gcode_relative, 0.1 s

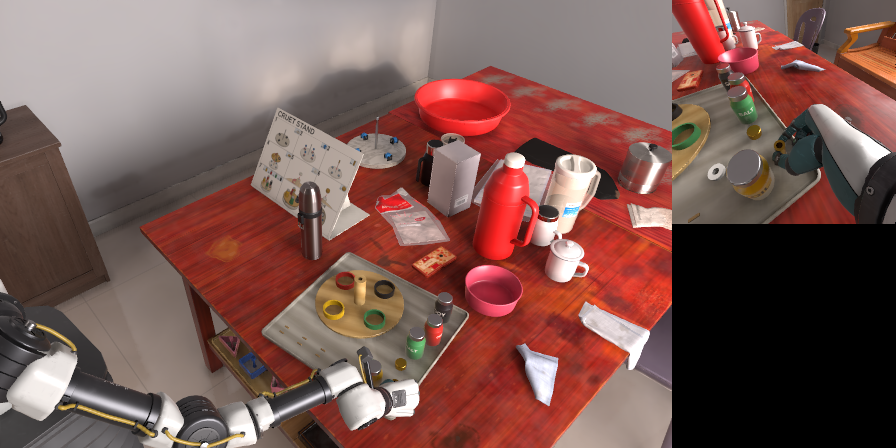R 619 -491 42, 45 46 -77, 71 -71 0, 6, tips 15 31 125, 16 61 126, 6 43 75, -10 40 66, -21 39 60. Base. Camera -5 -851 1124, 58 51 -64, 66 -75 0

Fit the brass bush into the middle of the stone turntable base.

G91 G1 X0.0 Y0.0 Z0.8 A0.0 B0.0 C0.0 S0.0
M100 (thumb) 0.5 2.3 -0.7
M100 (index) 0.3 -1.6 -0.7
M100 (ring) 0.0 0.0 -0.9
M100 (little) 0.5 0.0 -1.1
